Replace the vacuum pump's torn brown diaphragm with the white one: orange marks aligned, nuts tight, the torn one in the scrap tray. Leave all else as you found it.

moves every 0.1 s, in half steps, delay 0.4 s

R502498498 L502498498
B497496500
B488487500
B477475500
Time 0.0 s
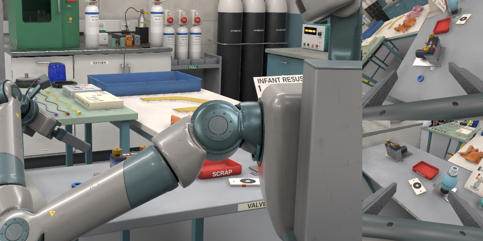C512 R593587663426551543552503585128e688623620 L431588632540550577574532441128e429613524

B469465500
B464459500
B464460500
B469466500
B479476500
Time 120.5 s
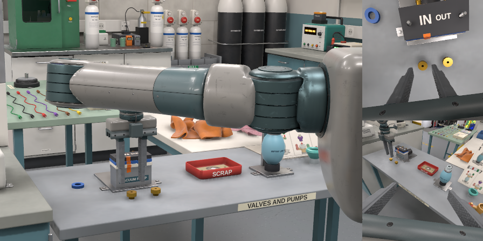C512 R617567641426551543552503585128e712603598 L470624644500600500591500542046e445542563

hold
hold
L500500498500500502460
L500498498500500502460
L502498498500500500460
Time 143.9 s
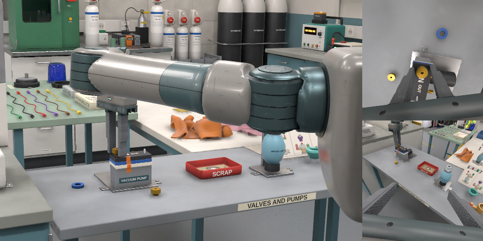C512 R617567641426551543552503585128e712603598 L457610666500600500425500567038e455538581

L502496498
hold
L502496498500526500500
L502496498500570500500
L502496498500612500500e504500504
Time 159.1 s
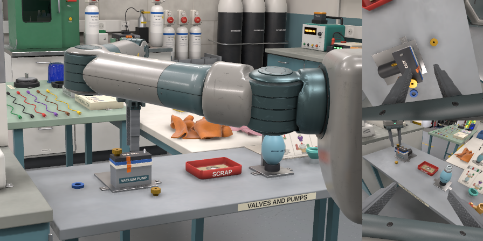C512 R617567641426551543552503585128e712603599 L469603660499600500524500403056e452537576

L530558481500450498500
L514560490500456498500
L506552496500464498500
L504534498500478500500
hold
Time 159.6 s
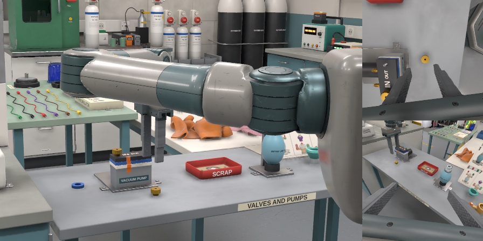C512 R617567641426551543552503585128e712603599 L484610652499600500560501420056e451538574

L502504498
hold
hold
hold
hold
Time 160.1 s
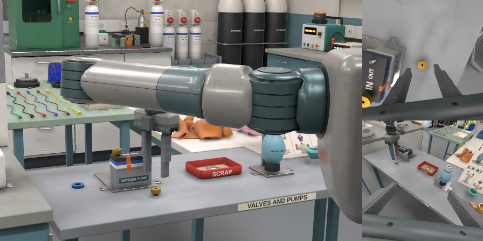C512 R617567641426551543552503585128e712603599 L486620651500600500576500435056e451542574

hold
hold
L502498500
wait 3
L502516498500500500490
L502538498
L500556498
L500562498
L502556498
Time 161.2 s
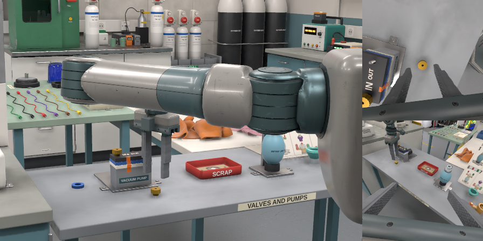C512 R617567641426551543552503585128e712603599 L486620652500600500576500435055e451542574

L502544498
L502526498
L502512498
hold
L502498498500500500460
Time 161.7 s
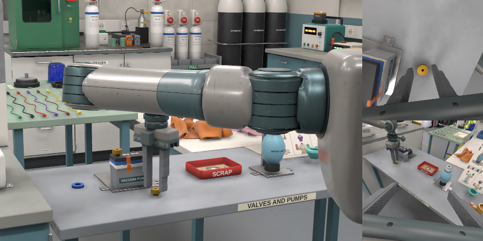C512 R617567641426551543552503585128e712603599 L486631652500600500576500435046e451546575

L502498498500500500460
L502498498500500500460
L502498498502500500490
L502498498502500500490
L502498498500500500490
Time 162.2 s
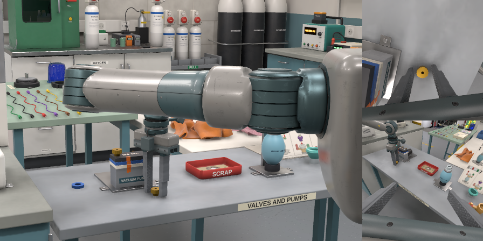C512 R617567641426551543552503585128e712603599 L486634652500600500576500435029e452547576

hold
hold
hold
hold
hold
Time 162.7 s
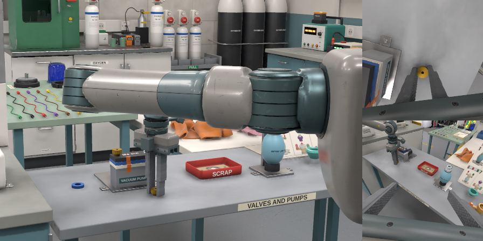C512 R617567641426551543552503585128e712603599 L486634652500600500576500435025e452547575

L502472498500488500500e500484502
L502444498500476500500
L500414500502462500500
L502398498500456500500
L502392498500452500500
L502390498500452500500
L502394498500452500500
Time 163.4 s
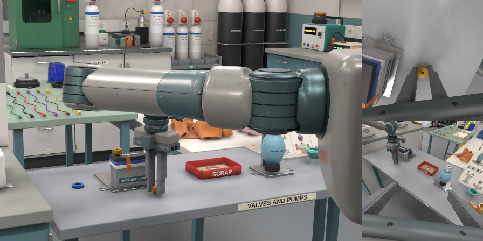C512 R617568641426551543552503585128e712603599 L486631652500600500579500439025e451545575

L502402498500448500500
L502430498498422500500e504470504
L502460498498392500500
L502484498498368500500
L500494500500362502500
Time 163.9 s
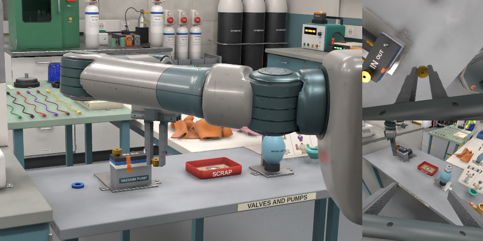C512 R617567641426551543552503585128e712603599 L486610652500600501595500468025e450539574

L492496518500388502500
L485496540500420502500
L477496564500446500500
L471496578502454500500
L467494585502456500500
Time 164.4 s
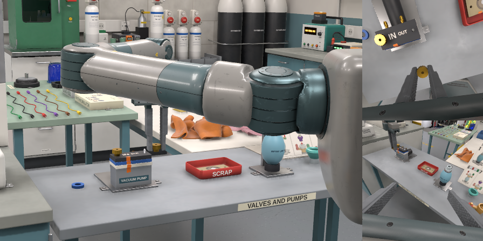C512 R617567641426551543552503585128e712603599 L486602652500600500593500538025e451535574

L467494585502456502500
L473498572502460502500
L481504554502464502500e537496549
L489510534502470502500
L494512516502474502500
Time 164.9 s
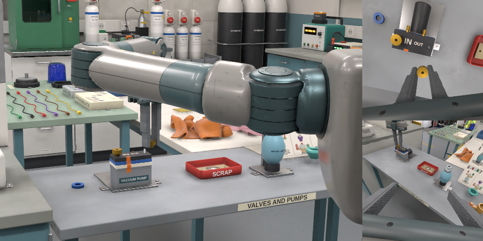C512 R617568641426551543552503585128e712603599 L481602664501600499566500575025e456535582

L498514504502478502500
L498514500500482500500
L500508498500488500500
hold
hold
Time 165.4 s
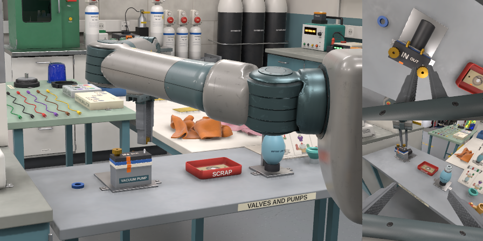C512 R617567641426551543552503585128e712603599 L477603675500600500545500589025e462535590

hold
L502496498
hold
L502502500
L504508500
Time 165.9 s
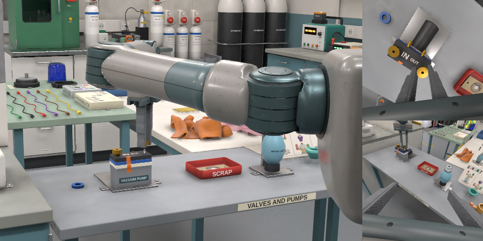C512 R617567641426551543552503585128e712603599 L476605675500600500538500593025e462536591

L504516500
L504518498
L502516498500524500500
L502512498500568500500
L502504498500610500500
L502502498500636500500
L502502498500646500500
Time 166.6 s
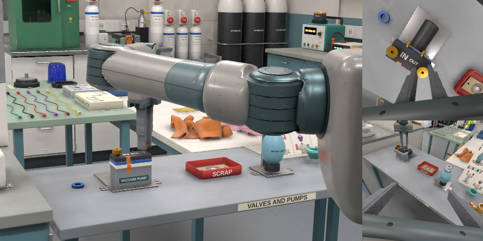C512 R617567641426551543552503585128e712603599 L477607675500600500538500593025e462537591

L502502498500650500500e504502506
L502502498500652500500
L502502498500652500500
L502502498500652500500
L502502498500652500500
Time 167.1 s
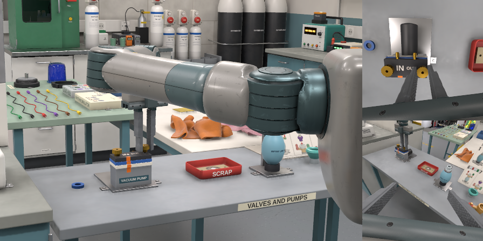C512 R618567641426551543552503585128e712603599 L477609675500600500588500548025e462538591

L502502500500650500500
L502502498500650500500e504504506
L502502498500650500500
L502502498500652500500
L502502498500652500500
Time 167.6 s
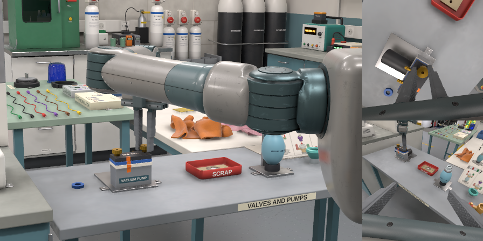C512 R617567641426551543552503585128e712603599 L477609675500600500586500448025e462539591

L502502498500652500500
L502502498500652500500e504500504
L502502498500652500500
L502502498500650500500
L502502498500650500500
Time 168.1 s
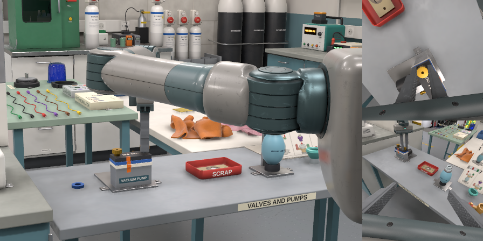C512 R618567641426551543552503585128e712603599 L476609675500600500499500400025e462539591

L502502498500626500500
L502502498500582500500
hold
hold
hold
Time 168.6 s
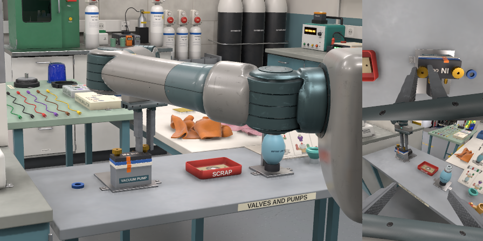C512 R618567641426551543552503585128e712603599 L477609675500600500413500451025e462539591

hold
L502502498500500500513
hold
hold
hold
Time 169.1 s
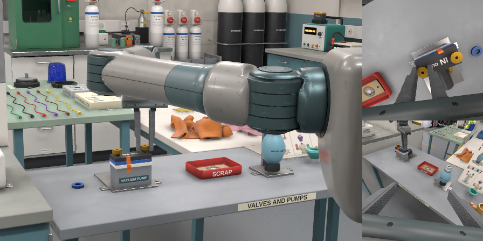C512 R618567641426551543552503585128e712603599 L477609675500600500401500484025e462540591

L502496496500494502500
L502494496500454502500
L502494498500410500500
L502496498500374500500e506492506
L502496498500358500500
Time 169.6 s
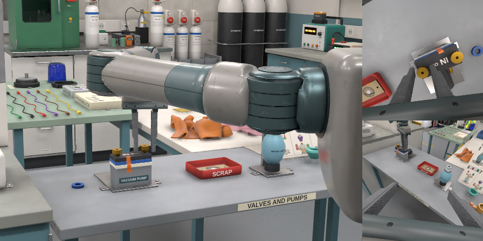C512 R617567641426551543552503585128e712603599 L477610675500600500401500485038e462540591

L502496498500352500500
L502494498502350500500
L502494498502348500500
L502494498500348500500
L502496498500350500500
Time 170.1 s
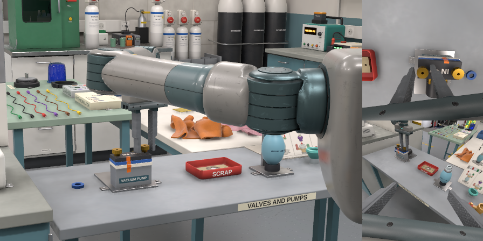C512 R617567641426551543552503585128e712603599 L477609675500600500426500433038e462539591

L502498498500350500500
L502498498500350500500e504498504
L502496498500350500500
L502496498500350500500
L502498498500350500500
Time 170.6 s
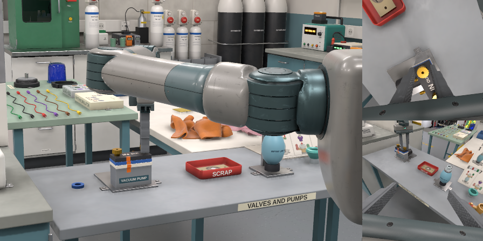C512 R617567641426551543552503585128e712603599 L477609675500600500521500402038e462539591

L502498498500350500500e504494502
L502498498500350500500
L502496498500350502500
L502496498500350500500
L502496498500348500500
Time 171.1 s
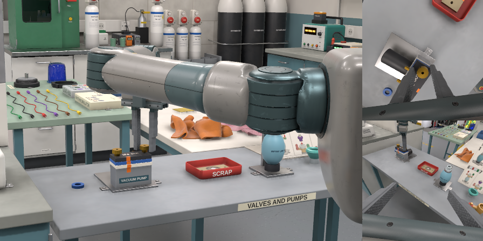C512 R617567641426551543552503585128e712603599 L477609675500600500595500469038e462538591

L502496498500348500500
L502496498500350500500
L502496498500350502500
L502498498500350502500e506492506
L502498496500350500500
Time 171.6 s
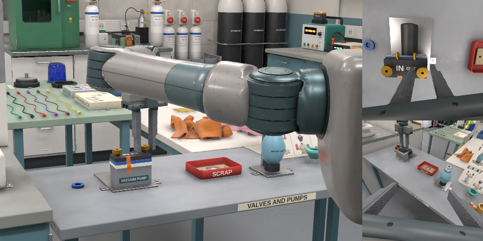C512 R618567641426551543552503585128e712603599 L477609675500600500575500567038e462538591

L502496498500350500500
L502496498500356500500
L500498498500396500500
L502498498500440500500
hold
